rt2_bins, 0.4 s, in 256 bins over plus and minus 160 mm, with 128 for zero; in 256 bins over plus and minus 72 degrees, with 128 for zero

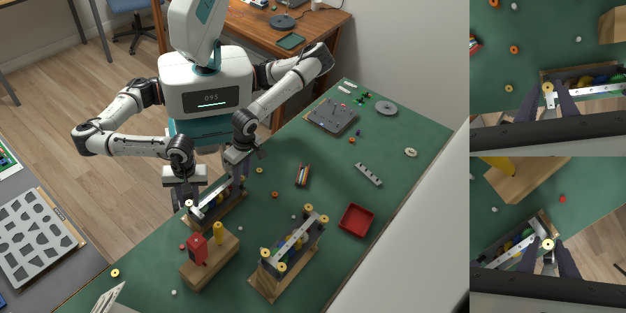R 466 -140 112, 0 0 -100, -18 -98 0, 34. L 406 50 112, 0 0 -100, 54 -84 0, 35. Base. Camera 1072 -153 1029, -63 17 -76, 24 97 2

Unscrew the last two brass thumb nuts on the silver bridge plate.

0 128 128 128 128 128 36 186 128 128 128 128 128 37 185 128 128 128
